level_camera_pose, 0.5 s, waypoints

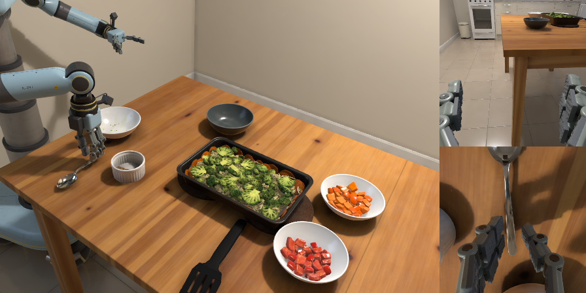R -330 651 824, -2 100 -5, -93 0 38, 23. L -351 624 1578, 76 7 -65, -65 2 -76, 104. Camera 1418, 3 59 81, 100 -6 0
R418663456498600495407500538023 L412656644576507435435502424104

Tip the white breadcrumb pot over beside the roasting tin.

R418668456498600495408500539023
